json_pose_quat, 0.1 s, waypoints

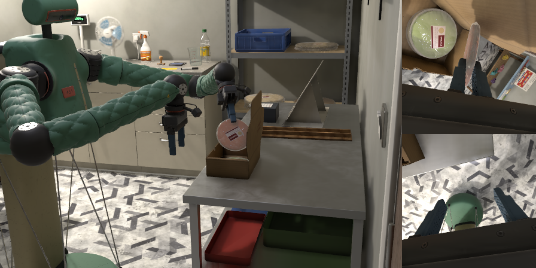R 684 -232 142, 0 0 -100, 1 -100 0, 80. L 829 -16 185, 30 -60 -74, 33 -66 67, 12. Base. Camera 1244 -1704 666, -29 91 -29, 95 29 -4
{"right": {"position": [0.684, -0.232, 0.142], "rotation": [0.001, -1.000, -0.004, 0.002], "gripper": 0.080}, "left": {"position": [0.829, -0.016, 0.185], "rotation": [0.350, 0.909, 0.212, 0.083], "gripper": 0.012}, "base": [0.000, 0.000, 0.000]}

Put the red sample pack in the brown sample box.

{"left": {"position": [0.829, -0.016, 0.177], "rotation": [0.351, 0.908, 0.212, 0.083], "gripper": 0.000}, "base": [0.000, 0.000, 0.001]}
